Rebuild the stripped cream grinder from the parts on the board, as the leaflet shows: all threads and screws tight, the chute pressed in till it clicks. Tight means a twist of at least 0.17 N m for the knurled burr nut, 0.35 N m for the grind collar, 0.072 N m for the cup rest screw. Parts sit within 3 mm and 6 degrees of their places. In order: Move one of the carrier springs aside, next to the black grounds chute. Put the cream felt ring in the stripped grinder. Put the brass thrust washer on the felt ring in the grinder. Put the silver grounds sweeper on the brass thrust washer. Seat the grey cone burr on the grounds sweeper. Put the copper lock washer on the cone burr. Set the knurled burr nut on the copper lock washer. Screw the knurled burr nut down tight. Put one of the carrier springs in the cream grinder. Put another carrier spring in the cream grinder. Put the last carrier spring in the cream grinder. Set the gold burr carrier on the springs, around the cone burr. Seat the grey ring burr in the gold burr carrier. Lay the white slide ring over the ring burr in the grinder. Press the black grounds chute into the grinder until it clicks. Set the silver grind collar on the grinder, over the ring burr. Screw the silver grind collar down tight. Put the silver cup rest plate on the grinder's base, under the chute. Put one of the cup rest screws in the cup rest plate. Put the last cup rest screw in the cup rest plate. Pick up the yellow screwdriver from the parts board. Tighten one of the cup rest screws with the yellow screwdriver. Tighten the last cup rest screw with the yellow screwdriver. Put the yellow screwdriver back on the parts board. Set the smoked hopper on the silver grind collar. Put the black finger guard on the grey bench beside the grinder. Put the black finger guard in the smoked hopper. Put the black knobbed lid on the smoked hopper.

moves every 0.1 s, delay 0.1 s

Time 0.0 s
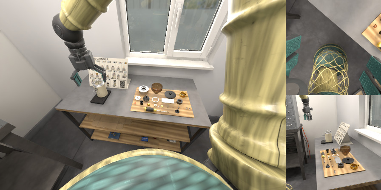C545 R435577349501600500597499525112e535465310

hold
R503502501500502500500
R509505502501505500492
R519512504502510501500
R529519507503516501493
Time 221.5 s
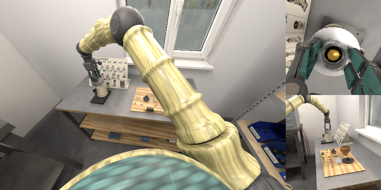C545 R403617416501600500488500401062e488518342

hold
R500500500500494500500
R500500500500474500500e508504508
R500500500500455500500
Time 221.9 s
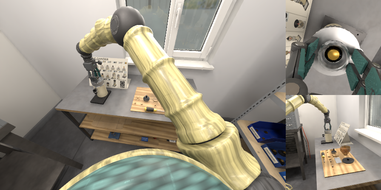C545 R403617416501600500497500400064e489518342

R500500500499446500500e514509514
R500500500499445500500
R500500500500445500500e514510513
R500500500500444500500
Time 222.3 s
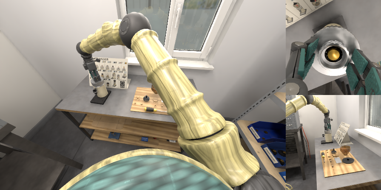C545 R402617416501600500577499436064e496523349

R500500499499444500500e512512512
R500500500500445500500
R500501500500445500500e510512511
R500500499499446500500
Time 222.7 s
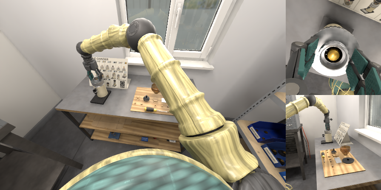C545 R402617416501600500600499504064e499526353

R500500499499447500500e509512510
R500500500500448500500e509514511
R500500500500447500500e510516511
R500500500500447500500
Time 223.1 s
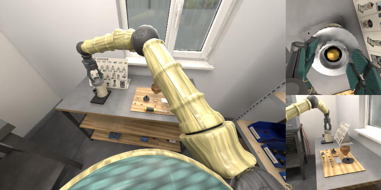C545 R402617416501600500566499575064e504532357

R500500500500447500500e507513508
R500500499499447500500
R500500499499448500500
R500500500500448500500e505509505
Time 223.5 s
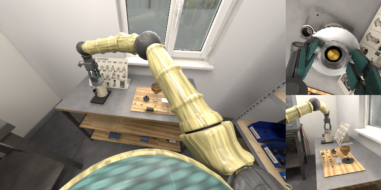C545 R402617415501600499492501600064e507537361

R500500500500447500500
R500500500500447500500e504512506
R499500500500447500500
R500501499500447500500
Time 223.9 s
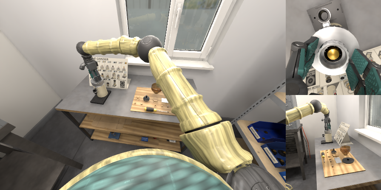C545 R402617415501600500423501564064e509542363

R500499499499447500500e503510504
R500499499499456500500
R500501500500476500500
hold
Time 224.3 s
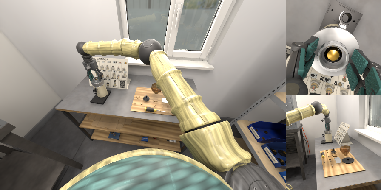C545 R402617415501600499400501498064e510546364

hold
hold
R500500501500500500482
hold
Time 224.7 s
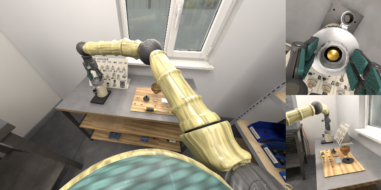C545 R402617415501600500400501498064e510546364

hold
hold
R500500499500509500500
R500500499500529500500
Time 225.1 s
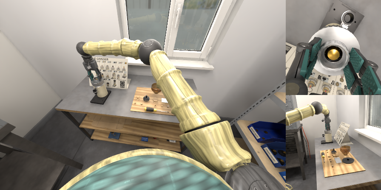C545 R402617415501600500400501503054e510545364

R500500499500546500500
R500500499501552500500
R499500499501553500500
R499500499501552500500e496490495
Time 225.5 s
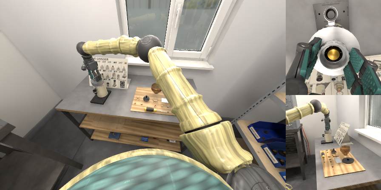C545 R402617416502600499428501569054e508540362

R499500499501553500500
R499500500501553500500e496491495
R499500500501553500500
R499500500501553500500
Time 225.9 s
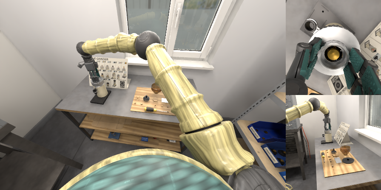C545 R402617416502600499490501599054e506537361

R499500500501553500500e494488493
R499500500501553500500
R499500500501552499500e493489492
R499500500501553499500
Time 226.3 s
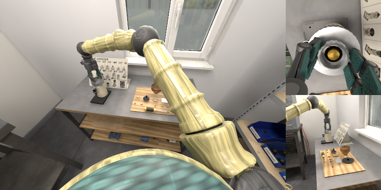C545 R402617415501600499564500577054e504532358

R499500500502555499500e490488490
R499500501502555499500
R499500501501555499500
R499500501501555499500e487489489
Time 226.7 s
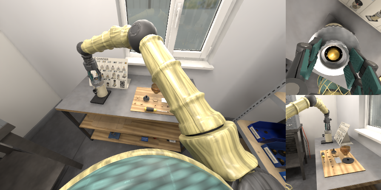C545 R402617415500600499600500505054e500527354

R500500501501555499500
R500500501501556499500
R500500501501556499500e485491487
R500500500500555499500
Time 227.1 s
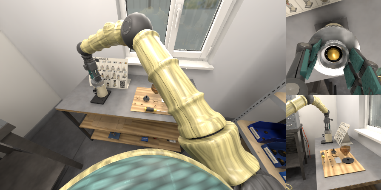C545 R402618416501600500570499429054e495522349

R500500500500555499500
R500500500500555499500e484494487
R500500500500541499500
R500500500500518499500
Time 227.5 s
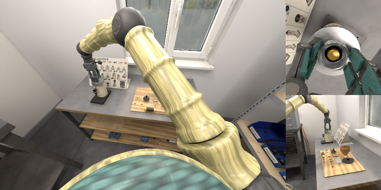C545 R403617416501600500497500400054e489519343

hold
hold
R501500500500500500510
hold
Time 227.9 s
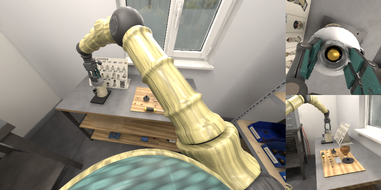C545 R402617416501600499488500401054e488518342

R500499500
hold
R500500499500495500500
R500500500500474500500
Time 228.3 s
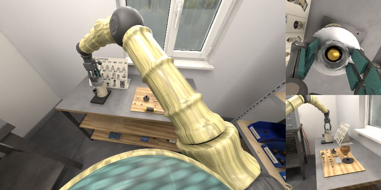C545 R402617416501600499489500401064e488518342

R500500500500454500500e512507512
R500500500500446500500
R500500500499445500500e514510515
R500500500499444499500
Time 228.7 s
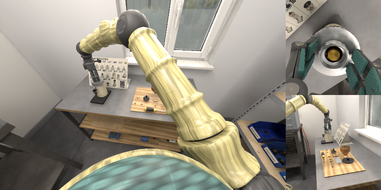C545 R402617415501600499562499421064e493522347

R500500501500444500500e513511513
R500500499500445500500
R501499500499445500500
R500500499499445500500e511513512
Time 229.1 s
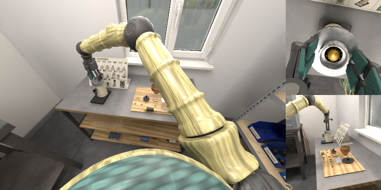C545 R402617415502600500599498483064e497525351

R500501500500447500500
R500500501500447500500
R500500499499447500500e509515511
R500500499499448500500e512518513
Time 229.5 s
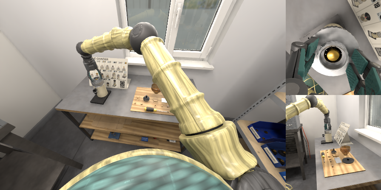C545 R402617415502600500579499561064e501529355

R500501501500447500500
R500500500500447500500e507512507
R499499498499447500500
R500500499499448500500e506511506
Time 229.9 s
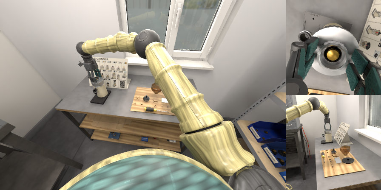C545 R402617415501600500512500599064e506536360

R500500501500447500500
R500501500500446500500e505512506
R500500499500447500500
R500500500499447500500
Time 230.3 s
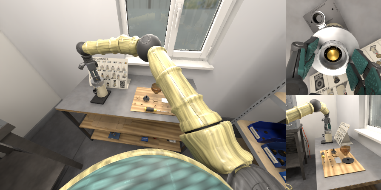C545 R402617415501600500430501571064e508541363

R500500500499447500500e503510504
R499500499500449500500
R500500499500450500500e503509504
R500500500500450500500
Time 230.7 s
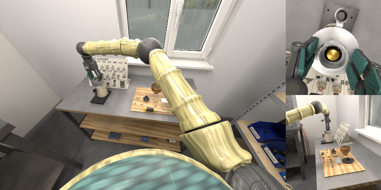C545 R402617415502600500400502501064e510545364

R500500500499451500500e503510503
R500499500500468500500
R500500500
R500500499500499500500
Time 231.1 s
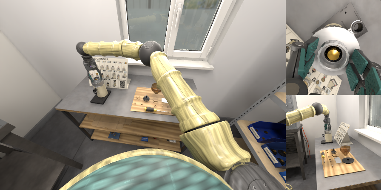C545 R402617415501600500411501455064e510548365

hold
R500500500500500500482
hold
hold
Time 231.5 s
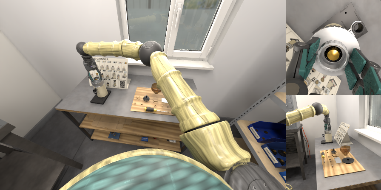C545 R402617415501600500411501455054e510548365

hold
R500500500500503500500
R500500500500520500500
R500500500500539500500e498495498
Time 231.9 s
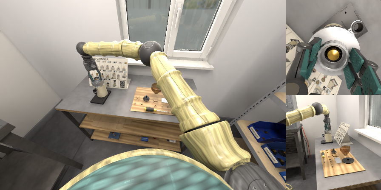C545 R402617415501600500409501460054e510548365

R500500500500548500500
R500500500500550500500e498492497
R500500500501551500500
R500500500501551500500e497492497
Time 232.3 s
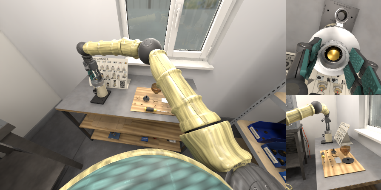C545 R402618415501600499405502530054e509545364

R499500500501551500500
R499500500501551500500e496491496
R499500500501552500500
R499500500501553500500e496490495
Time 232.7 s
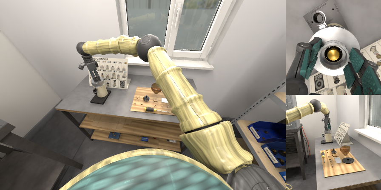C545 R402618415501600499453501588054e508541362

R499500500501553500500
R499500500501554500500e495489494
R499500500501554500500
R499499500501553499500e493488492
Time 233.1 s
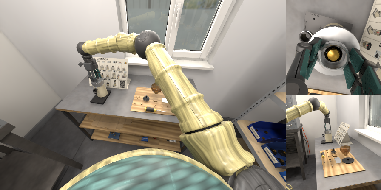C545 R402618415501600499531501595054e506536360

R499499500501554499500
R499499500502554499500e493488492
R499499500502553499500
R499499500501554499500
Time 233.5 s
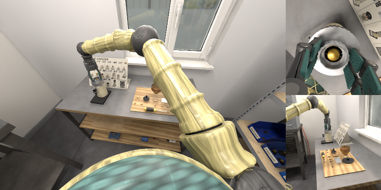C545 R402618415501600499590500543054e503532357

R499499500501549499500e491489490
R499499500501541500500
R499499500501536500500
R499499500501534500500
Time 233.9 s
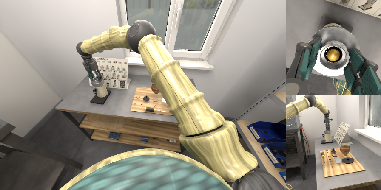C545 R402618415501600499598499479054e499527354

R499499500500534500500e495494494
R499499500500534501500
R499499500501533501500
R499499500501533500500e493494493
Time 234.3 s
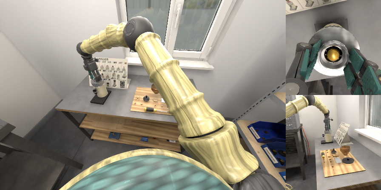C545 R402618415501600499577498436055e497525351

R499500500501533500500
R500499500500534501500
R500499501500527500500
R499499500501514500500
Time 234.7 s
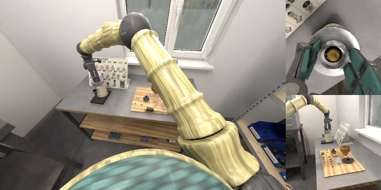C545 R402618415501600499537499407055e493521347

hold
hold
R500499501500510500500
R500499501500520500500e497498497
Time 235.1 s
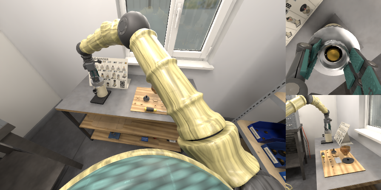C545 R402618415501600499532499405054e493521347

R501499501501525500500
R500499500501523500500
R499499500501515500500
hold
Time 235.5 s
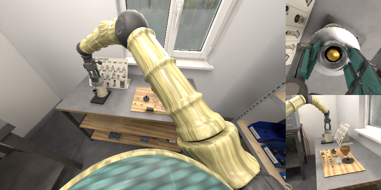C545 R402618415501600499502499400054e491520345

hold
R500499500500502500510
R500499500500502500507
hold
